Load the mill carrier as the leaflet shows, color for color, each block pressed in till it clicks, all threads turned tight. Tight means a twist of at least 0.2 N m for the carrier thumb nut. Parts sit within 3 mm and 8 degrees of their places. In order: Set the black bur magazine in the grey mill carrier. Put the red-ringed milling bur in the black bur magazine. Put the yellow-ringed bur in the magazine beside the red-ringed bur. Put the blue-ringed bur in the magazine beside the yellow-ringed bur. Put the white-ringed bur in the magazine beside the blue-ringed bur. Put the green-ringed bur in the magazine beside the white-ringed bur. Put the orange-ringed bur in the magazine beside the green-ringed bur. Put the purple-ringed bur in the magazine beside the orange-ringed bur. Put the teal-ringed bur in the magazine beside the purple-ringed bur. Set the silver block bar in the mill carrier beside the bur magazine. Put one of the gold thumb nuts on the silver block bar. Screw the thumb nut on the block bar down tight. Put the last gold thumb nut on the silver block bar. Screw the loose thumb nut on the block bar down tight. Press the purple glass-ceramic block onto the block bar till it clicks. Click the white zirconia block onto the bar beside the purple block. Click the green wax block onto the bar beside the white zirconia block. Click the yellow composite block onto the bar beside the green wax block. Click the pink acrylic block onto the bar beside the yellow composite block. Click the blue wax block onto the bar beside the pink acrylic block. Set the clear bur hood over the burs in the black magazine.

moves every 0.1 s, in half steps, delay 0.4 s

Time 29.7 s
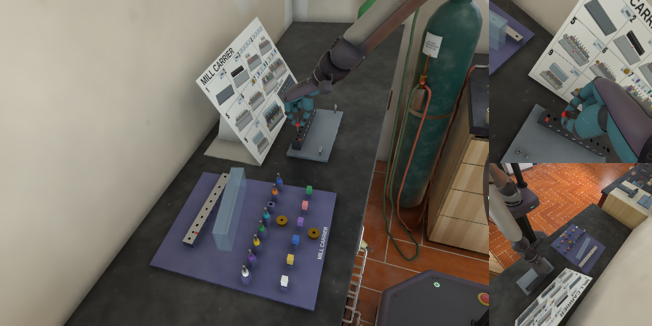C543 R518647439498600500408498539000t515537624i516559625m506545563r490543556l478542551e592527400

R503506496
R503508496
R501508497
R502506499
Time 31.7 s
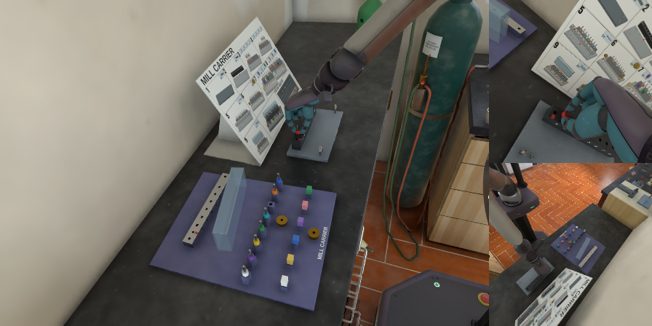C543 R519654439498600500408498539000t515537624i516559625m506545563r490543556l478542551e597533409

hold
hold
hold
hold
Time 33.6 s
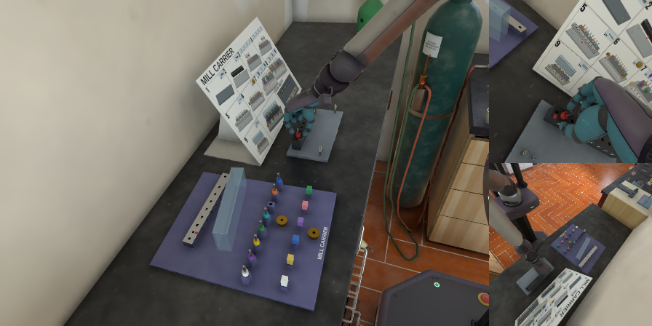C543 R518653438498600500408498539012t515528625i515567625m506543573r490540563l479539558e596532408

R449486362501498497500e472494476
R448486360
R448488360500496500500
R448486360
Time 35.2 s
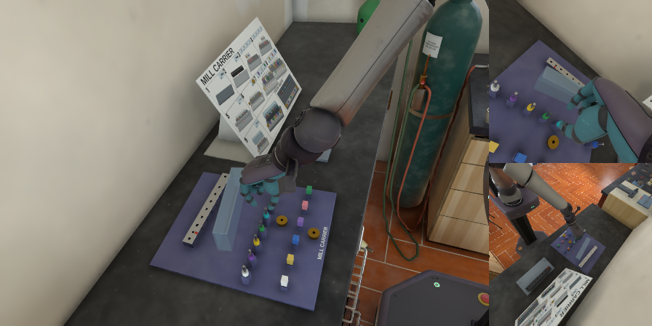C543 R487644360500600500406500535012t515528625i515566625m506544574r490540566l479539560e569532384

hold
hold
hold
R501508502
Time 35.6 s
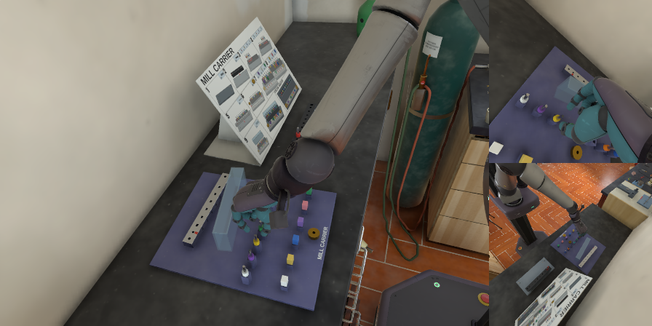C543 R484649351500600500406500534012t515528625i515566625m506544574r490540566l479539560e563536381

R501520502501498502500
R502532504
R501538502
R503534501
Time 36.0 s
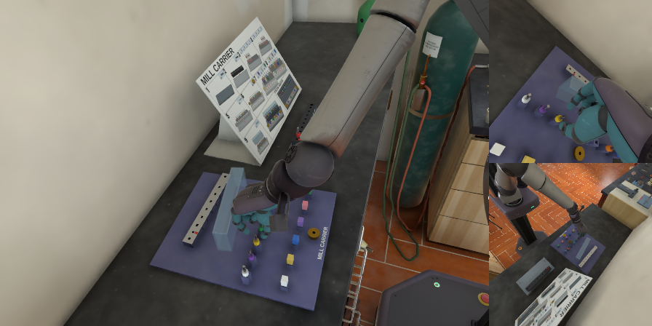C543 R484650351500600500406500534012t515528625i515566625m506544574r490540566l479539560e563536381

R503528501
R503518501
hold
hold
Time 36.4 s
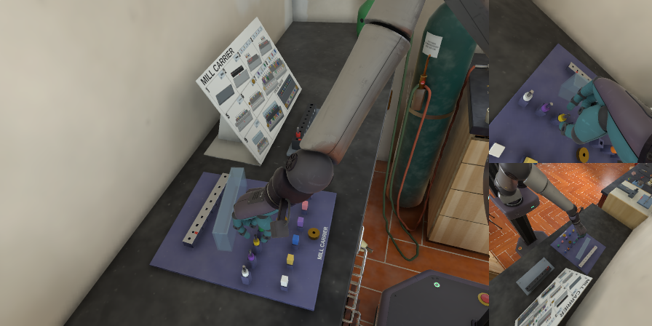C543 R484655351500600500406500534012t515528625i515566625m506544574r490540566l479539560e560540382

hold
hold
Rt500506500i500495500
hold
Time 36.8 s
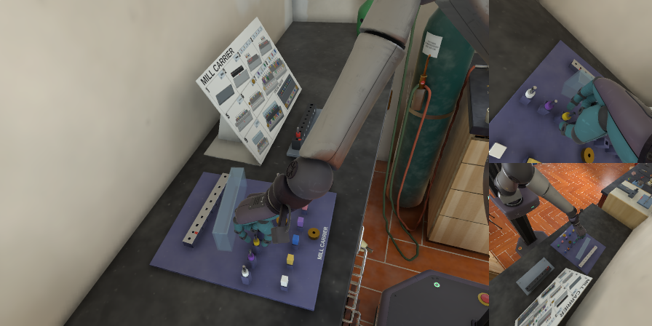C543 R484658351500600500406499534012t515528625i515566625m506544574r490540566l479539560e559541382

Rt500506500i501495500
Rt500505500i501495500
Rt500505500i501495500
Rt500501500i500498500
Rt500506498i500495498m500500499l500500499
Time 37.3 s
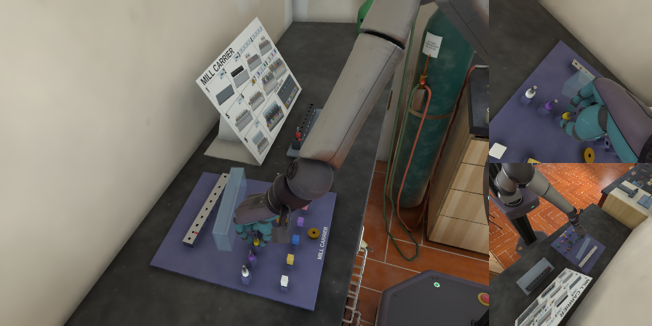C543 R484658351500600500406499534004t515533625i515561625m506544574r490540566l479539560e559541382

Rt501511496i501490496m500500497r500501498l500500497
R503494501t501514495i502487495r500500497l501500497
R503478501i502488496m500500497r500500497
R503456501i502488496m500500497r500500497l501501498
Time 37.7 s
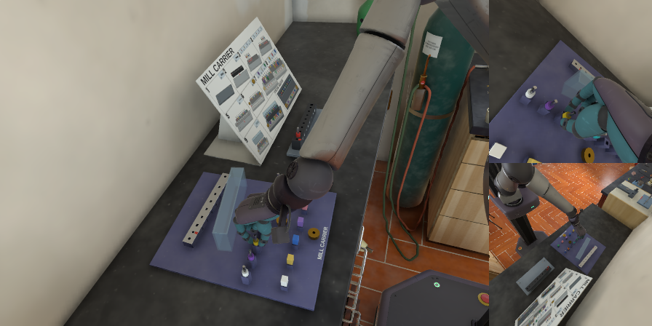C543 R484658351499600500406499534002t515535625i516559626m506544574r490540566l479539560e559541382

R504434504m500500497r500500497l500500498e534464501
R506418513i502487496m500500497r500500497l500500498e547454504
R517410538500502500500m500500497r500500497l500500498e565446514
R530410570
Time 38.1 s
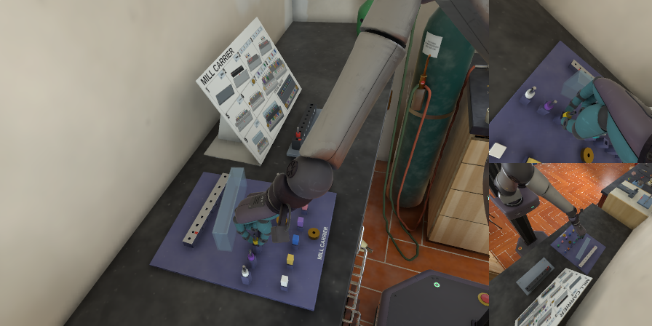C543 R484655351499600500406499534000t515536624i516559625m507544570r490540562l479540556e560540381

R543424604i502487495m500500497r500501498l500501498
R551440624500502500500
R556458635m500500497r500501498l500501498
R559468640
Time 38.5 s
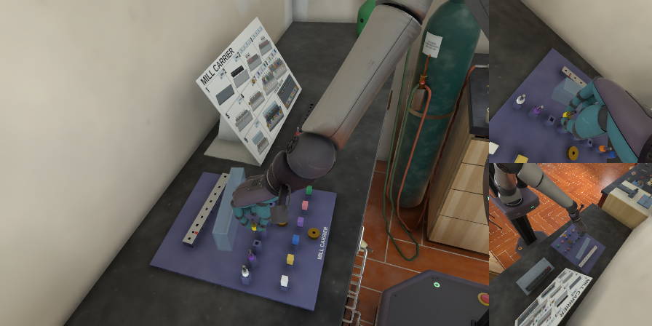C543 R485643356499600500406499534000t515536624i516559626m507544567r490540559l479540553e569532383

R560472642500502500500
R561474644m500501499r499502499l500501500
R559474645
R559474645500502500500
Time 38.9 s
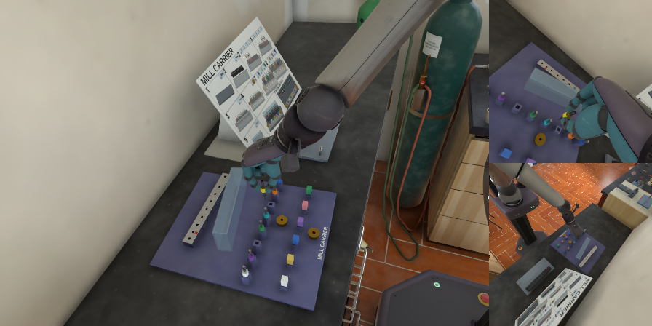C543 R493635375499600500406499535000t515536624i516558625m507544563r491541557l478541551e583524388

R559476645
R559478645499502503500
R559482645499502503500
R561490644
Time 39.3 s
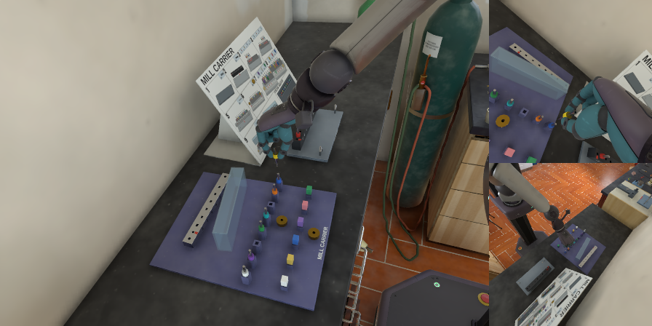C543 R502631397499600500407499536001t515536624i516558625m507545563r490543556l478542551e596522394

R560506642500502500500
R557528637500502500500e570564577
R549560621
R539586597501502502500
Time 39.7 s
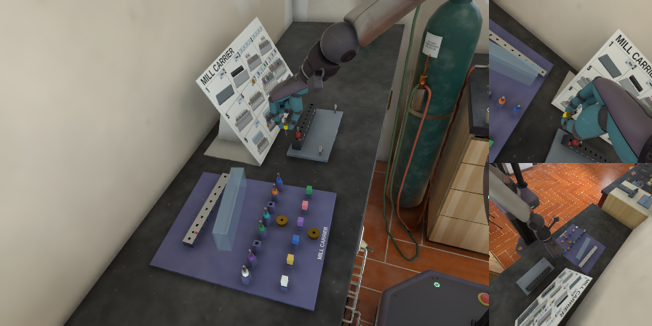C543 R510628419499600500407499537001t515536624i516558625m507545563r490543556l478542551e610526406

R527594563
R517586534
R508558512
hold
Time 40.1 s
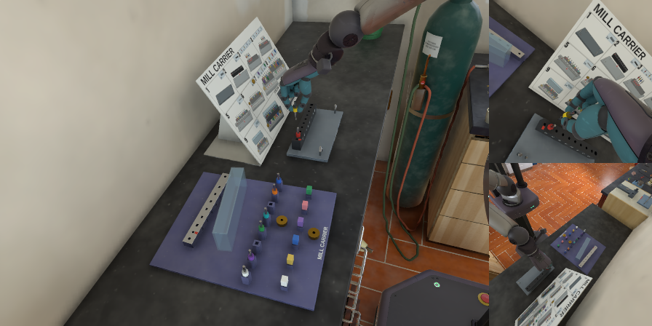C543 R518635439498600499407499538001t515536624i516558625m507545563r490543556l478542551e619537417

hold
R504502498500502500500
hold
hold
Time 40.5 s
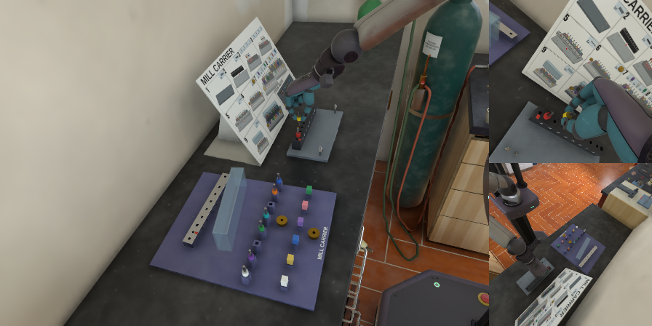C543 R520646443498600500407498538001t515536624i516558625m507545563r490543556l478542551e616541421

hold
hold
R503502496
R504506494
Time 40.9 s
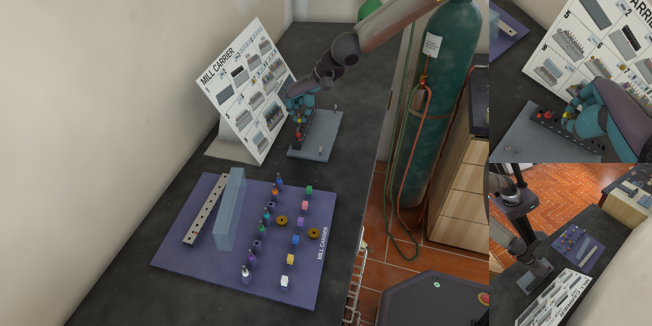C543 R520647443498600500408498539001t515536624i516558625m507545563r490543556l478542551e616541421

R504508494
R503508496
R501508497
R501506497
R501504497
R502504499
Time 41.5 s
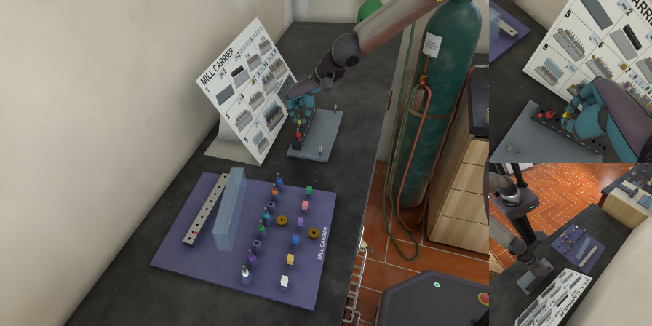C543 R520648443498600500408498539001t515536624i516558625m507545563r490543556l478542551e615540420

R502506499
R502510499e484496495
R501512497e481496494
R501512497e479496495
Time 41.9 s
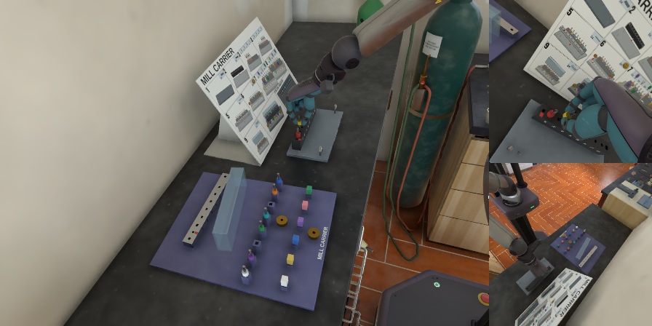C543 R520649443498600499408498539001t515536624i516558625m507545563r490543556l478542551e614540420

R502514499e483498497
R502514499e483500497
R502514499e483500497
R501514497e482500496
